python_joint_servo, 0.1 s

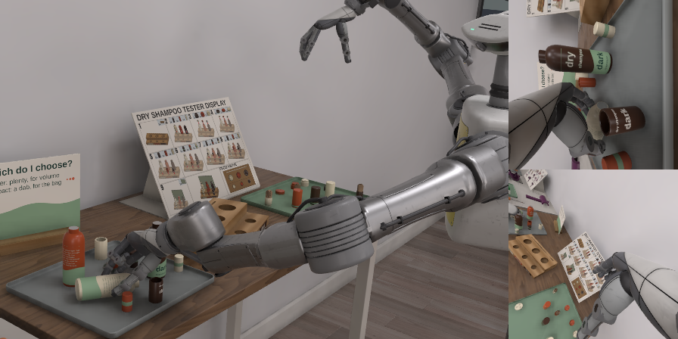R joints 61 99 -16 119 105 -87 32, 500 -398 1276, 0 0 -100, 97 24 0, 104, tips 9 -10 133, 25 112 135, 6 113 135, -11 113 131. L joints 57 68 -80 97 14 -32 25, 765 365 872, 55 44 -71, -63 77 0, 57, tips 13 -14 134, 26 -88 136, 6 -88 135, -11 -44 72. Torso joints 681. Base. Camera 214 1503 1497, 23 -93 -28, -96 -26 7
right.servo_j([1.072, 1.733, -0.280, 2.085, 1.838, -1.522, 0.563])
right.gripper.move(0.104)
right.move_thumb(0.009, -0.010, 0.133)
right.move_index(0.025, 0.112, 0.135)
right.move_middle(0.006, 0.113, 0.135)
right.move_ring(-0.011, 0.113, 0.131)
left.servo_j([0.988, 1.178, -1.395, 1.688, 0.248, -0.552, 0.434])
left.gripper.move(0.057)
left.move_thumb(0.013, -0.014, 0.134)
left.move_index(0.026, -0.088, 0.136)
left.move_middle(0.006, -0.088, 0.135)
left.move_ring(-0.011, -0.044, 0.072)
torso.move(0.681)
base.move(0.000, 0.000, 0.000)

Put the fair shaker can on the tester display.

right.move_middle(0.007, 0.113, 0.135)
left.servo_j([0.985, 1.177, -1.392, 1.684, 0.244, -0.550, 0.436])
left.gripper.move(0.056)
left.move_thumb(0.013, -0.016, 0.134)
left.move_index(0.026, -0.087, 0.136)
left.move_middle(0.006, -0.086, 0.135)
left.move_ring(-0.010, -0.044, 0.072)
base.move(0.000, 0.000, 0.001)
